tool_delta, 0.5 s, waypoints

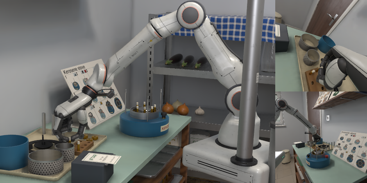R -249 558 1635, -6 100 -4, -88 -7 -47, 0, tips 24 53 154, 26 78 156, 9 62 95, -14 58 85, -30 57 76. Base. Camera 607, 0 21 98, 100 -2 0

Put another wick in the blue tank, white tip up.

R473430452504504489501t501506497i501495497m500501495r499502495l500502496 B500500500
